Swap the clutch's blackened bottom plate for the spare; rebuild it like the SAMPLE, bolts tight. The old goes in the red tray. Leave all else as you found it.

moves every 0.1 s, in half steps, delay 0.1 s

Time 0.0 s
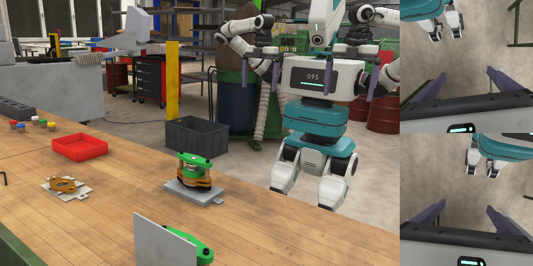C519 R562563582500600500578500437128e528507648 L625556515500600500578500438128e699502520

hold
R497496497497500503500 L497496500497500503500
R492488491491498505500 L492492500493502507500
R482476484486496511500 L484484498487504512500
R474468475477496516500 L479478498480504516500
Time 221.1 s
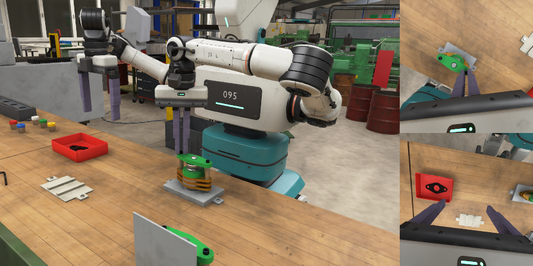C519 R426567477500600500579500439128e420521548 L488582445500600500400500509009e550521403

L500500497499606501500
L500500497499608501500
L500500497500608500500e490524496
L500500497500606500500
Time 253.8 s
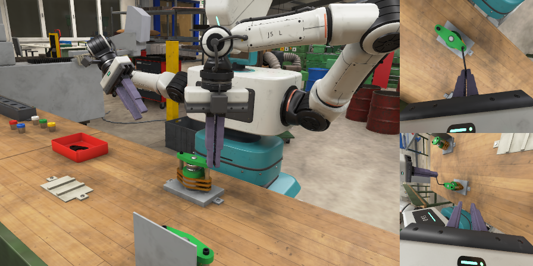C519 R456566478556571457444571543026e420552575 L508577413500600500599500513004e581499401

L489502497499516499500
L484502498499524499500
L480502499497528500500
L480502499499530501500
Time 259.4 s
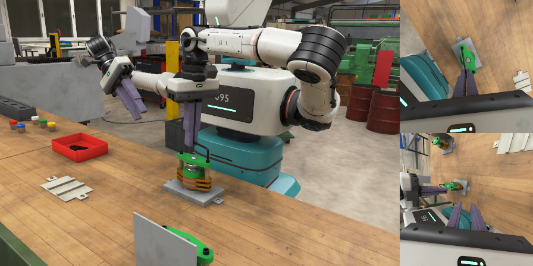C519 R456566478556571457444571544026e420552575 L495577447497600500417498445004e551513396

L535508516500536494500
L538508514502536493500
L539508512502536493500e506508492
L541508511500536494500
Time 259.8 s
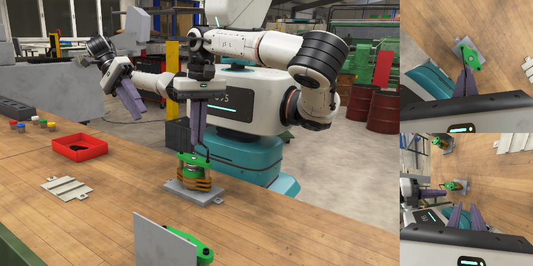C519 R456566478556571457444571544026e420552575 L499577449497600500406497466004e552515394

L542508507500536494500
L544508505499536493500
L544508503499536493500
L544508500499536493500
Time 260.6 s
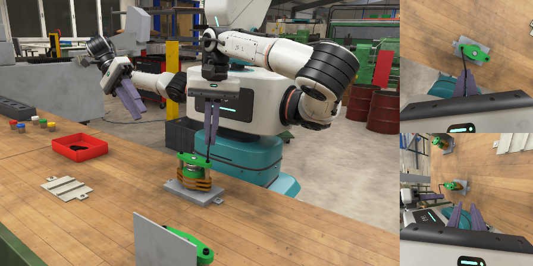C519 R456566478556570457445571543026e420552575 L508577450496600502401496514004e555520390

L534508490497520491500
L530508491
Le506496500
L523508492496504493500
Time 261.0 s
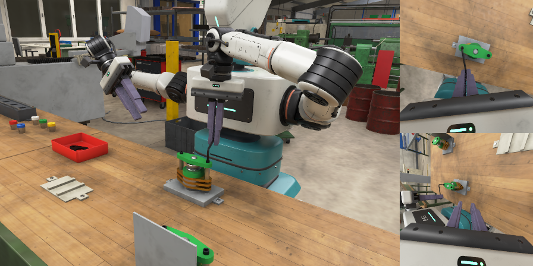C519 R456566478556570456445571543026e420552575 L510577450497600502403497524004e556522389

L523508492
hold
L517508495497502494500
L510508496497500494500
L504506499497498494500
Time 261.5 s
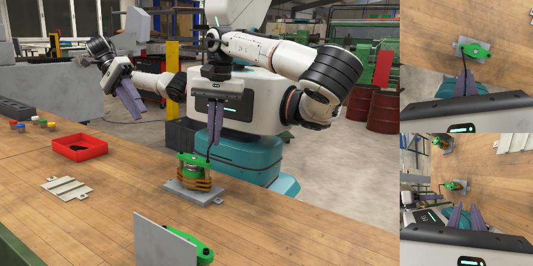C519 R456566478556571457444571543026e420552575 L510577450497600502403497524004e557521389

L499506499497496494500
L496502501499492496500
L494500500500490497500
L493498501500488500500
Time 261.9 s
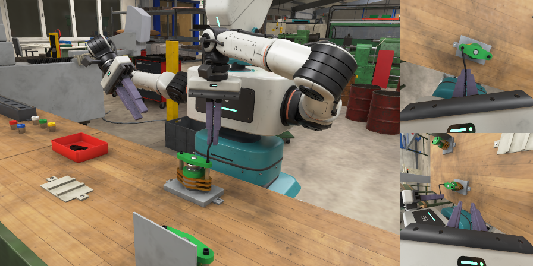C519 R456566478556571457444571544026e420552575 L509577450500600500402500519004e554520390

L492494500501488501500
L492492500500490500500
L493492501499492501500
L496490501499492501500
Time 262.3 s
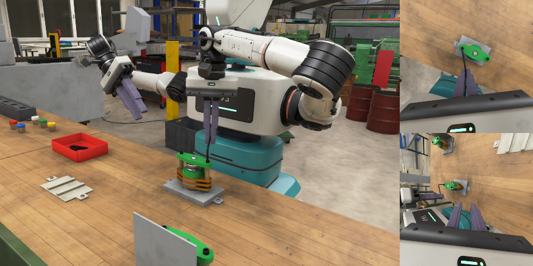C519 R456566478556571457444571544026e420552575 L507576450500600501401500511004e553519391

L497486500500494500500
L500482500
L500480500
L500486500
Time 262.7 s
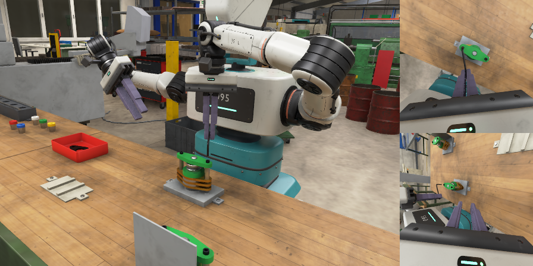C519 R456566478556571457444571544026e420552575 L507573450500600501400500508004e553518392

hold
hold
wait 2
L500502500500460500500e513482507
L500500500500420500500
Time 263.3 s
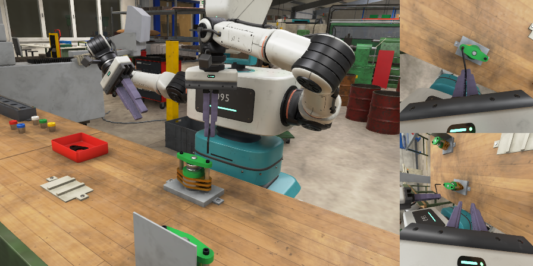C519 R456566478556571457444571544026e420552575 L506572450500600501400500504004e553517392

L500498500500404500500
L500500500500404500500e525462518
L500500500500404500500
L500500500500404500500
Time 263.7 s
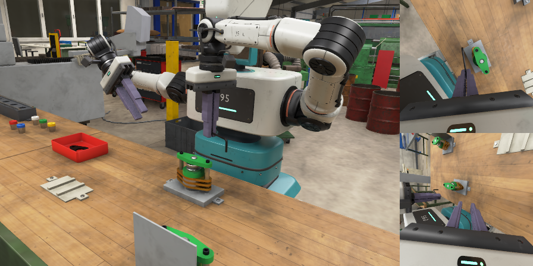C519 R456566478556571457444571544026e420552575 L506572450500600500422500438004e558510396

L500500500501404499500e522464523
L500500500501404499500
L500498500500404500500
L500500500500404500500e522464532
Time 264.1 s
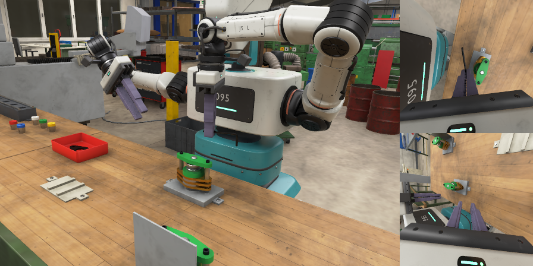C519 R456566478556571457444571543026e420552575 L506572450500600501483501401004e563502400

L500500500500404500500
L500500500500404500500
L500500500501404499500
L500500500501410499500e509482521
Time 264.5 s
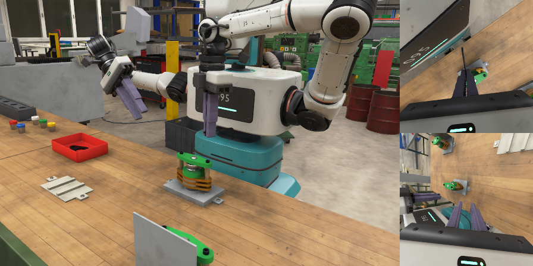C519 R456566478556571457444571544026e420552575 L506572450500600501553501415004e568495407

L496498493500440500500
L492498486499468501500
L487500474500476500500
L482500467499474499500
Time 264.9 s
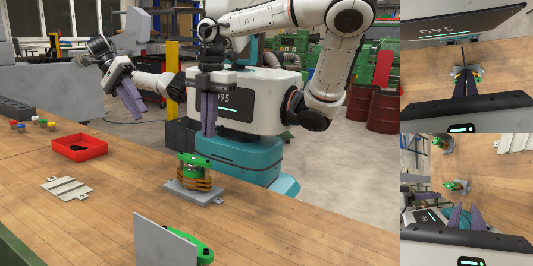C519 R456566478556571457444571544026e420552575 L505571448500600500582501443004e570492410

L478500463497470500500
L477498461497466500500
L477498458499466501500
L478500457499466501500
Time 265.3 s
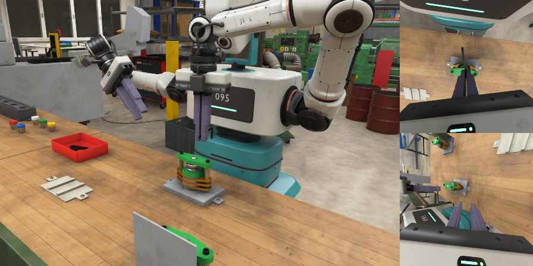C519 R456566478556571457444571544026e420552575 L501571440500600500594500465004e569492410

L477500458497466500500
L477498458497466500500
L477498458497466500500
L478500460499466501500e488510490
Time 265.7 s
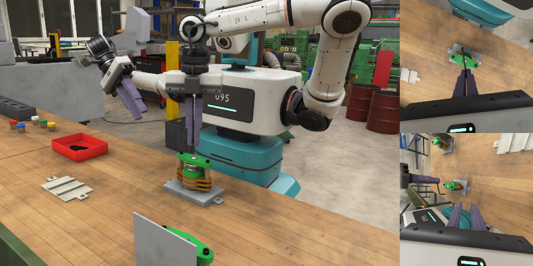C519 R456566478556571457444571544026e420552575 L496571430500600498599500490004e567492410

L480500464499468501500e489510488
L482500467499474501500
L489508480497484500500
L495516491497492500500
